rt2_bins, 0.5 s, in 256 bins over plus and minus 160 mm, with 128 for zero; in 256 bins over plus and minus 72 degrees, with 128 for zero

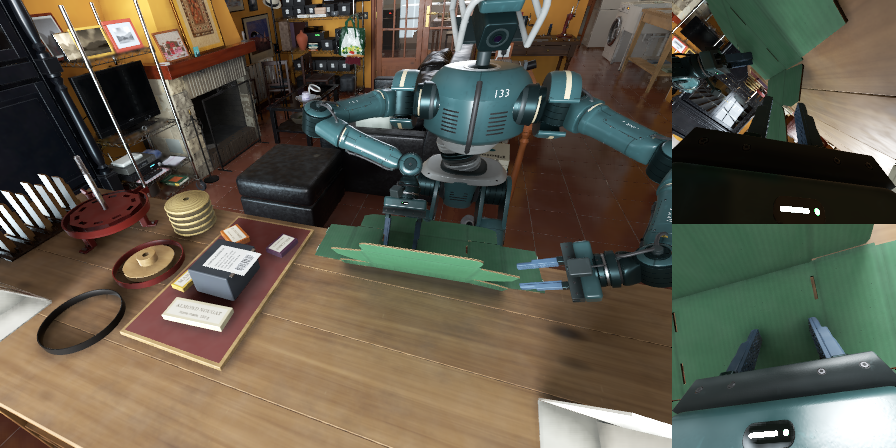R 455 -133 868, 56 3 -83, 5 -100 0, 66. L 557 151 922, -2 -91 -42, 83 22 -52, 32. Base. Camera 1153 -19 1450, -74 -32 -59, -35 93 -6

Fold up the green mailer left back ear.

0 128 128 124 128 128 128 102 154 127 128 163 98 100 255 128 128 128
